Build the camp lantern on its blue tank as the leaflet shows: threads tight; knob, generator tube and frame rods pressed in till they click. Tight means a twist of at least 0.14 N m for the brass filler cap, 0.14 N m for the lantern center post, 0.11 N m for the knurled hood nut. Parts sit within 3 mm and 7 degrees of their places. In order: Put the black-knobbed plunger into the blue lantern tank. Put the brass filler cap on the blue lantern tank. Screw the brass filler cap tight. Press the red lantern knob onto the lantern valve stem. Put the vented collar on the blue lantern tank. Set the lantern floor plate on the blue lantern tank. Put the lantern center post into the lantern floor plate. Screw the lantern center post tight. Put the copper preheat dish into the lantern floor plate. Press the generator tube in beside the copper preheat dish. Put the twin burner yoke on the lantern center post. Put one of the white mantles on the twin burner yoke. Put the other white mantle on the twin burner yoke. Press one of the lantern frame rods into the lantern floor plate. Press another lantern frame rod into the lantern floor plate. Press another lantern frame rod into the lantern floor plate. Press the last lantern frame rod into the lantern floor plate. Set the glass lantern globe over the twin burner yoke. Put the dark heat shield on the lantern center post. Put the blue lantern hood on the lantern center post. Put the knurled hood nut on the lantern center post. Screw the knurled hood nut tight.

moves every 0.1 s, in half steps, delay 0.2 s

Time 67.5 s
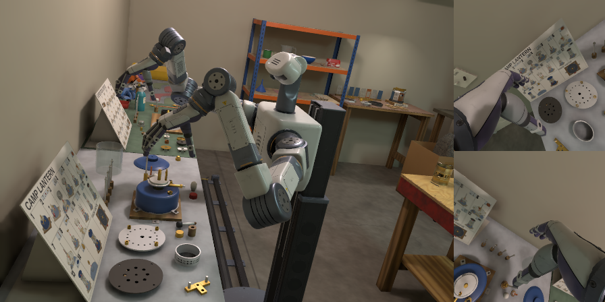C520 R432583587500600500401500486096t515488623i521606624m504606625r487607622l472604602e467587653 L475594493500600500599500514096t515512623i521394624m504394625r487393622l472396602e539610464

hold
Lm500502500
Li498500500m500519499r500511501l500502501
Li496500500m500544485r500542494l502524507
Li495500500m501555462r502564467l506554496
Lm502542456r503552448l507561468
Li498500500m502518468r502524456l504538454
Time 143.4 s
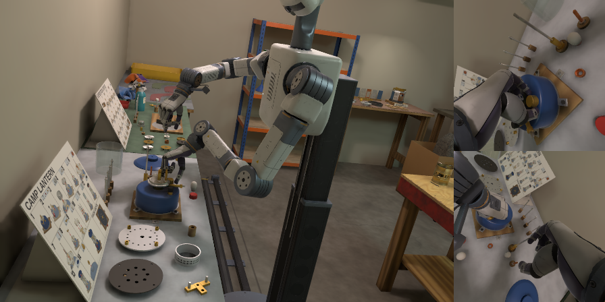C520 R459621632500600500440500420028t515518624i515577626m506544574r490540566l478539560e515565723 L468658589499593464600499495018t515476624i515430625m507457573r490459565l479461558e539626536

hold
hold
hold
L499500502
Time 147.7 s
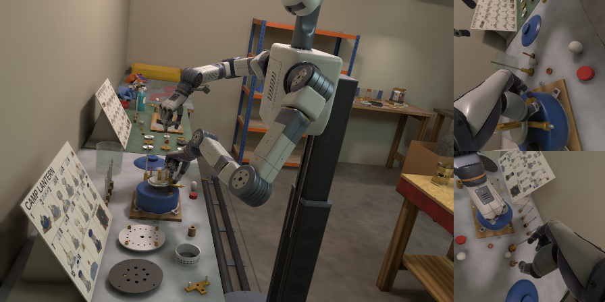C520 R459621632500600500440500420028t515518624i515577626m506544574r490540566l478539560e515565723 L470658590470593481552499414006t524467623i516437624m507455562r490457556l478458551e532616504

Lt495505500i500496500m499500506r500501504l500500503
Lt499499500i500501500m499500505r500500504l500500503
Li500503500m500501504r500500502l500500502
Lm500500502r500500502
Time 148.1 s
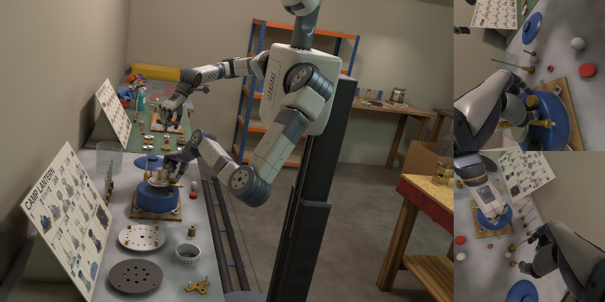C520 R459621632500600500440500420028t515518624i515577626m506544574r490540566l478539560e515565723 L469658589469593480552499415025t514481624i515426625m506456571r490459562l478460556e532616504

Lm500500502r500500502
Lt500499501i500501500r500500502l501500501
Lr500501501
Lr500501501
Ll500501501
hold
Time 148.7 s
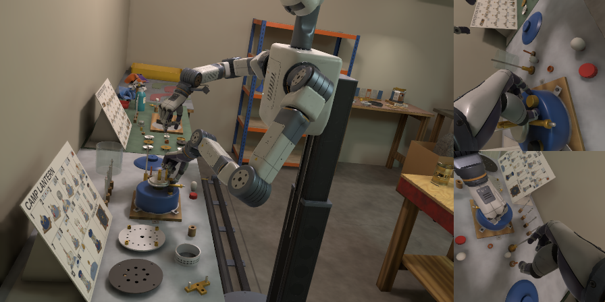C520 R459621632500600500440500420028t515518624i515577626m506544574r490540566l478539560e515565723 L469658589470593480553499415020t515478625i515428625m506456574r490460566l479461559e532616504

hold
R512520489496504494500t500498501i500502500 L501476498t500505500i500495500
R527542477491508489500 L501448492
R544568462487514483500t500498500 L500420468504494495500i500496500
R556584453482520479500 L502408444506488489500e484466453
R564596448478522478500 L504400425508484488500
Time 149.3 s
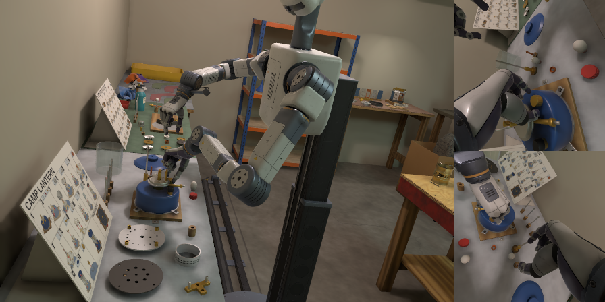C520 R463627629505600496437500422030t515516625i515578626m506544574r490540566l478539560e515569721 L469651588470593480553499415027t515482625i515424625m506456574r490460566l478461560e530614501

R566600446478522478500 L506398418508484488500
R566598446476522477500 L507400416509484486500
R568600449475524479500 L505398415511484487500
R565598452475522481500 L505404409511482487500
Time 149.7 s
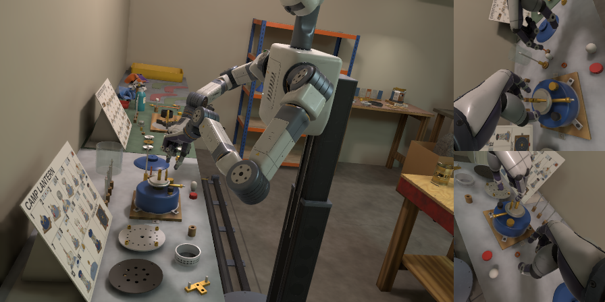C520 R477646617519596479426500433031t515515624i515578626m506544574r490540566l478539560e518582717 L470631573479596484561500421028t515483625i515424625m506456574r490460566l478461560e529605489

R557590456478520484500e543570472 L507412403511482487500
R540574469484514490500 L508424393511482487500
R520556485493506496500 L509440385513482487500
R506532496498502499500 L508458380513482487500
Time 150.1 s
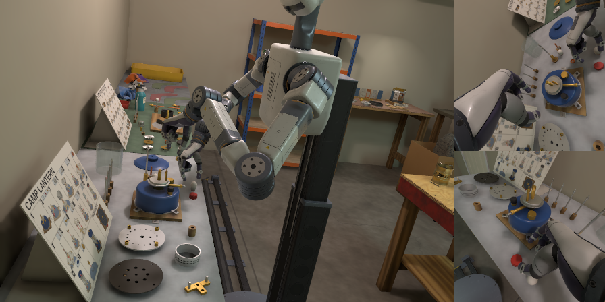C520 R490666607527587460416500445031t515515624i515578626m506544574r490540566l478539560e526596712 L472612554489599490571500429028t515483625i515424625m506456574r490460566l478461560e534594474

L508476387512484489500
L507488410509488492500
L505496436506492494500
L501498471503496497500
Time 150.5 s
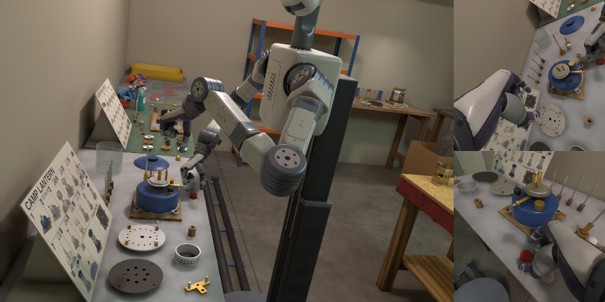C520 R491671606527586457416500446031t515515624i515578626m506544574r490540566l478539560e527599711 L474604531498600498579500438028t515483625i515424625m506456574r490460566l478461560e551582461

L499500491
hold
hold
hold
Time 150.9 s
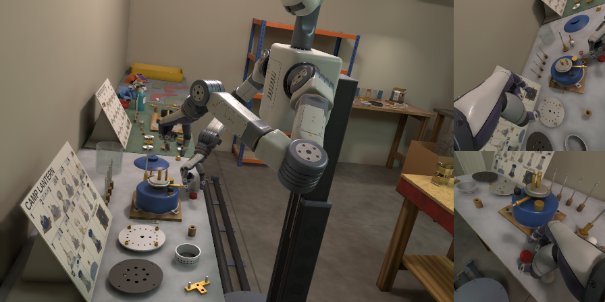C520 R491671606527586458416500446031t515515624i515578626m506544574r490540566l478539560e527599711 L475604525500600500580500440028t515483625i515424625m506456574r490460566l478461560e554579459

hold
R500516500
R500532500
R500536500
R500528500
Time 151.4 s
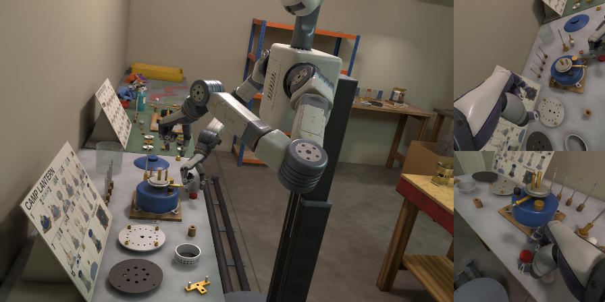C520 R491673606527587458416500446031t515515624i515578626m506544574r490540566l478539560e527600710 L475604525500600500580500440028t515483625i515424625m506456574r490460566l478461560e554579459

R500518500
hold
hold
Rt500505500i500494500
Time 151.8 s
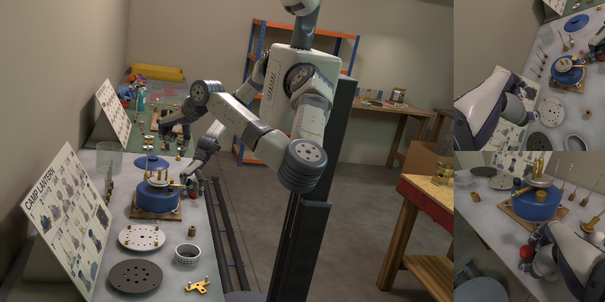C520 R491678606527586457416500446031t515515624i515578626m506544574r490540566l478539560e527601708 L475604525500600500580500440028t515483625i515424625m506456574r490460566l478461560e554579459

hold
Rt500505500
Rt500504500i500494500
Rt500504500i500494500
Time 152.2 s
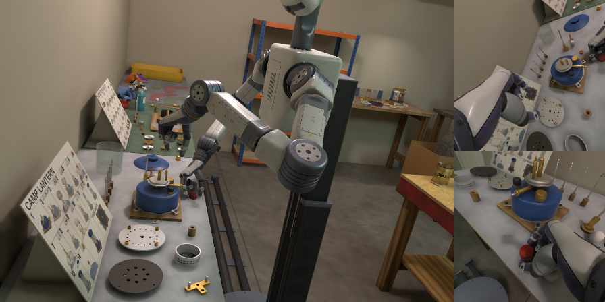C520 R491678606527586458416500446025t516519624i515574626m506544574r490540566l478539560e527601708 L475604525500600500580500440028t515483625i515424625m506456574r490460566l478461560e554579459

Rt499504500i499494500
Rt499504500i499493499
Rt499504500i500493499
Rt500504500i501495500
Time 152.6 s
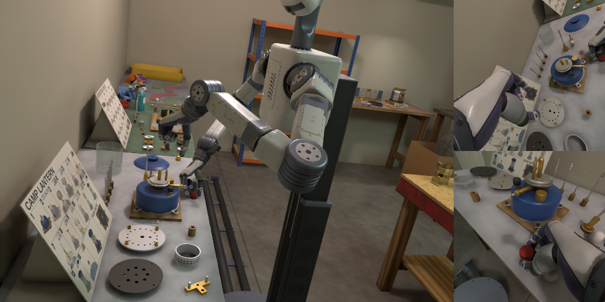C520 R491678606527586457416500446018t515523624i515568626m506544574r490540566l478539560e528601708 L475604525500600500580500440028t515483625i515424625m506456574r490460566l478461560e554579459

Rt501512497i502487496m500500499r500500499l501500499
Rt502526492i504475490m500500497r500500497l501500497
Rt503536485i506465483
R499496497t502529490i505474489m500500497r500500497l501500497
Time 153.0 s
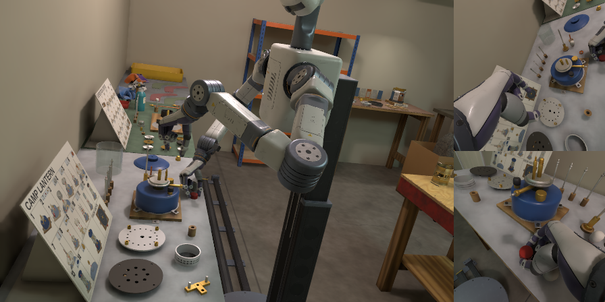C520 R491678606527586458416500446015t516524624i515564625m506544573r490540565l479539559e527601708 L475604525500600500580500440028t515483625i515424625m506456574r490460566l478461560e554579459

R499474497501498503500t502524492i504478492m500500497r500500497l501501497
R500452494506496508500t501515496i502485495m500500497
R503450484515486520500m500500497r500500497l500500498
R508462471525478532500m500500497r500501497l500500498
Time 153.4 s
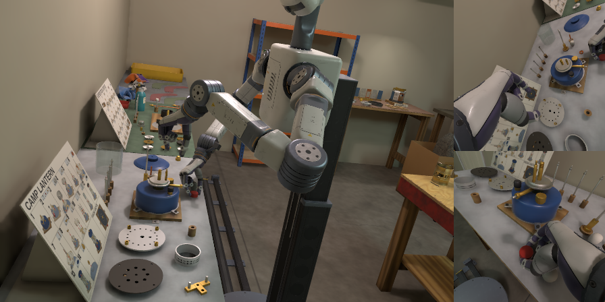C520 R491673605525588460416499445015t515525624i516564625m506544569r490540561l479540555e528600709 L475604525500600500580500440028t515483625i515424625m506456574r490460566l478461560e554579459

R507472466529474539500t502516496m500500497l500500498
R510480465530472544500
R509484467526472547500m500500497r500501498l500501498e497528472
R509484467523472550500
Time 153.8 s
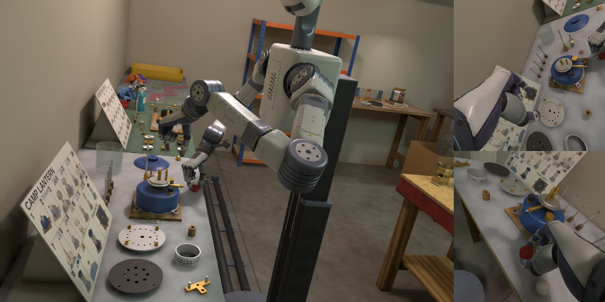C520 R492668600506598480429491431015t515525624i515565625m506544566r490541558l479540553e528605705 L475604525500600500580500440028t515483625i515424625m506456574r490460566l478461560e554579459

R510486470520472549500
R512488470517472550500m500501499r499501499l500501499
R512488470514472551500
R512488470512470553500
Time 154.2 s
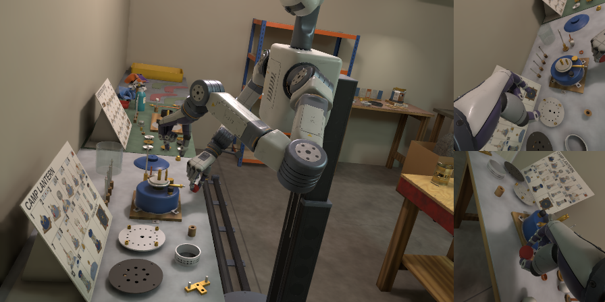C520 R492664594474596493449480416015t515525624i515565625m506544564r490542557l478541551e529610700 L475604525500600500580500440028t515483625i515424625m506456574r490460566l478461560e554580459

R509490473508472553500
R511492474504472552500t502518495i503483495r500501499
R510492476501472553500t502522494i503480493e528508497 L500500500
R506490477497472554500t501518495i502483494m500500499e526506498
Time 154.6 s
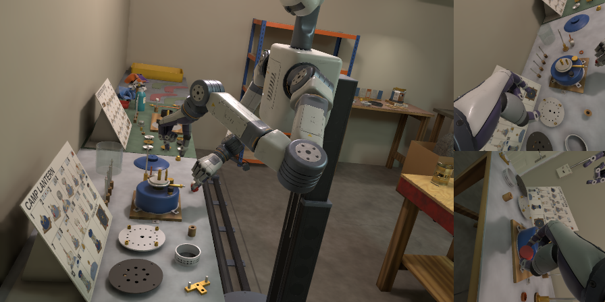C520 R493662588441580490477472407015t516525624i515565625m506545563r490542556l478542551e535614697 L475604525500600500580500440028t515483625i515424625m506456574r490460566l478461560e554580459

R504492476495472551500
R499494477493474546500
R483496482496482532500t502516496i503485495
R468498489498490518500
